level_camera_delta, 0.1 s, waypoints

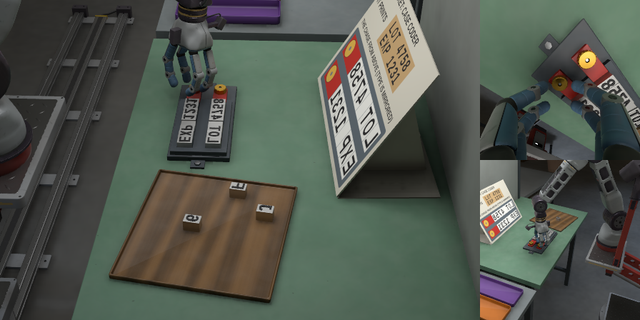R -116 877 1433, -9 99 -10, 69 -1 -73, 35, tips 18 -25 147, 18 26 146, -18 25 146, -18 -25 146. Camera 927, 0 60 80, 100 1 0

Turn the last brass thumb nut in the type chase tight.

R503500497500466500501t500500500i500500500m500499499r500501499
